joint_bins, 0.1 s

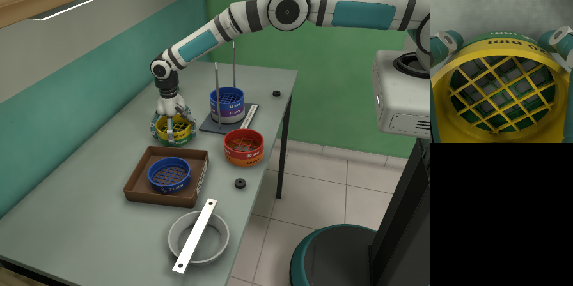R joints -5 77 44 0 59 7, 780 65 31, 0 0 -100, 100 -3 0, 126, tips 0 -71 147, 67 -22 146, 42 57 146, -42 57 146, -67 -22 147. Torso joints 866. Camera 317 868 671, 29 -74 -61, -95 -32 -6

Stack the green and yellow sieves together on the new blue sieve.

128 128 128 128 128 128 172 128 140 126 114 133 123 120 116 123 136 116 123 142 133 123 128
